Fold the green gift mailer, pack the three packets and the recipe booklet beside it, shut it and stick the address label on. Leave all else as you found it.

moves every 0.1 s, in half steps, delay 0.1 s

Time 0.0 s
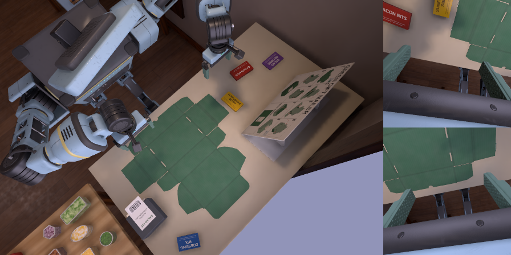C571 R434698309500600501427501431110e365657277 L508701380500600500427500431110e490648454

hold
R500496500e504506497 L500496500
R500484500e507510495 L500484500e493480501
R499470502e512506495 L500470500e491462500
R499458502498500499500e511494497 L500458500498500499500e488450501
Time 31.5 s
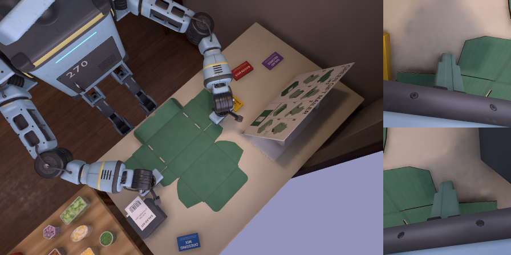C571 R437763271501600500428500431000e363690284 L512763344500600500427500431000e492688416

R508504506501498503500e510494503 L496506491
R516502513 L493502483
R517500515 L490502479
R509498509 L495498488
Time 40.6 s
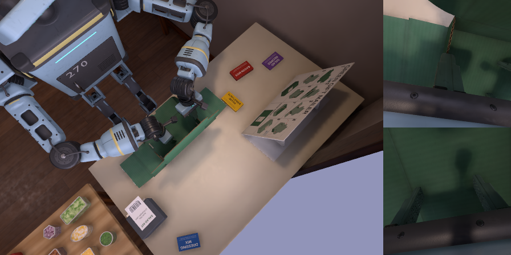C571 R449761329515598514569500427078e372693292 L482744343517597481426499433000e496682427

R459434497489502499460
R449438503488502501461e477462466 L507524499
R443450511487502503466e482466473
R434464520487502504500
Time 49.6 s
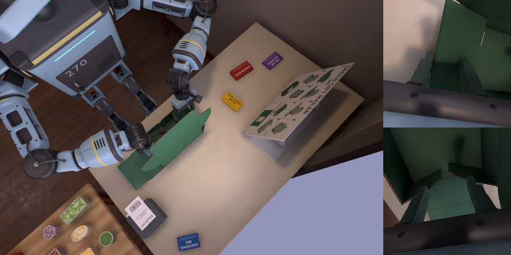C571 R435745307501600500568499427059e363679280 L476745345512593465426485434040e496683435

hold
R498506504498500499500
R496506503 L499508502505500496500
hold
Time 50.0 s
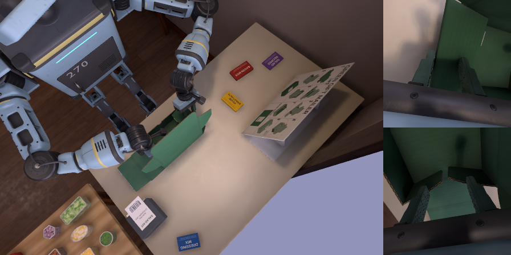C571 R436745306501600500568499427060e363679280 L476745344507594466427482435038e497683436

hold
L501508503504500497503
hold
L499508502
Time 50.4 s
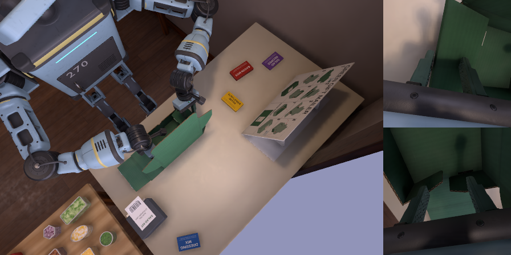C571 R436745306501600500568499427060e363679280 L476744344507594467427483434041e497683435

hold
R499504502
R499498502
R499488502500500500510
R498480499
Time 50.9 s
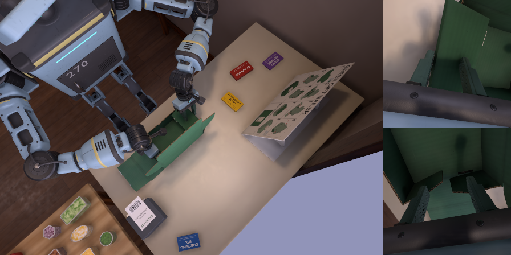C571 R436744306501600500568499427060e363679280 L476744344508594467427483434041e497683435

R496480495
R487488491
R478496486501502503500
R481502488
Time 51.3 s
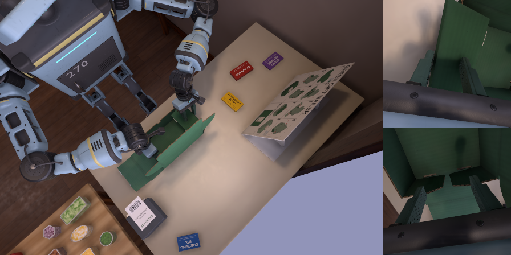C571 R434740305501600500568499427070e362677279 L476744344508594467427483434041e497683435

hold
hold
hold
hold
hold
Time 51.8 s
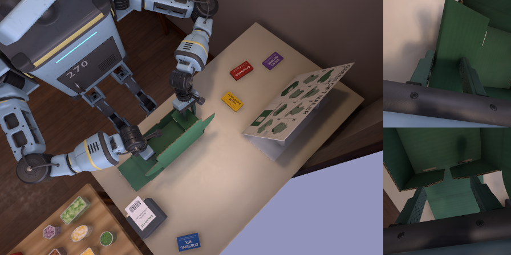C571 R432740304500600500568500426070e360677278 L476744344508594467427483434041e496683435

hold
R502502501
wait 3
R501518498 L503508504503500499497
R502532496500502500490
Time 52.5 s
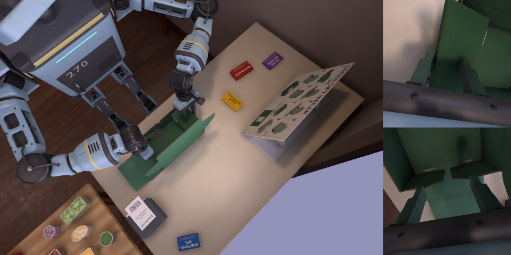C571 R432740304500600500568500426070e360677278 L476744344508594467427483434041e496683435

R501532498
R501524498
R497530501 L501508503
R497536501 L500508500502500501516
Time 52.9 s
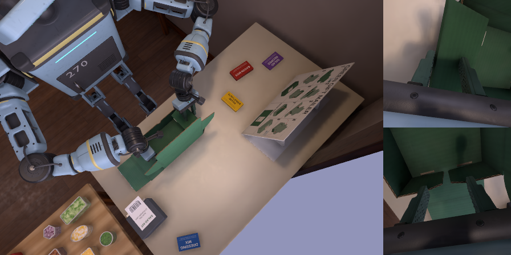C571 R433744303501600499567499426059e360679278 L476745344508594467427483434039e496683435

L494508490504500506500
R496536500 L487508477504500509511
L488506476503500508500
L492504480501500507500
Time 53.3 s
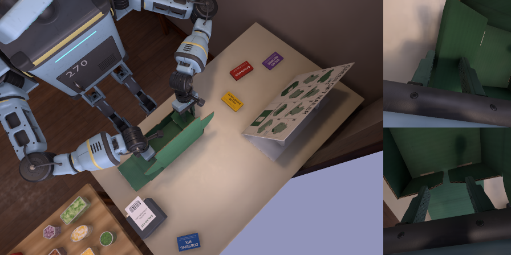C571 R433744304501600499567499426058e360679279 L474745342505595469427482434039e496684432

hold
L501500494
L503500495
hold
